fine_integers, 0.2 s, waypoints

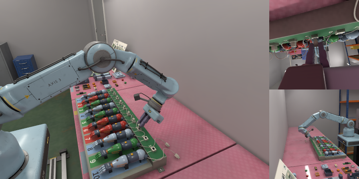R 581 13 54, -69 -2 -72, 3 -100 0, 11. Base. Camera 352 -501 492, 34 84 -44, 92 -39 -3
58149,1338,5398,29024,417,-11671,1066,0,0,0

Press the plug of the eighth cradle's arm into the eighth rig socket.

58149,1338,5198,29140,479,-11628,91,55,40,1
